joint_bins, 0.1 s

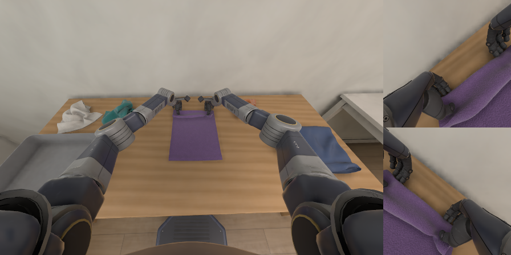R joints 11 71 -86 32 69 -41 20, 724 -106 821, -3 9 -100, 99 13 -2, 27, tips 15 26 124, 21 68 125, 4 68 125, -13 68 122, -27 71 109. L joints 5 68 -70 28 55 -44 21, 729 82 819, -3 -8 -100, -99 11 2, 27, tips 15 -26 124, 21 -68 125, 4 -68 125, -12 -69 122, -28 -71 109. Torso joints 573. Base. Head 0 52. Camera 109 0 1428, 62 0 -79, 0 -100 0

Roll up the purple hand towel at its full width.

127 128 129 126 129 128 127 20 129 136 125 128 123 127 128 126 127 128 128 128 128 128 128 127 128 128 126 129 128 127 61 128 127 128 128 128 128 128 128 128 128 129 128 128 129 128 128 128 128 128 128 128
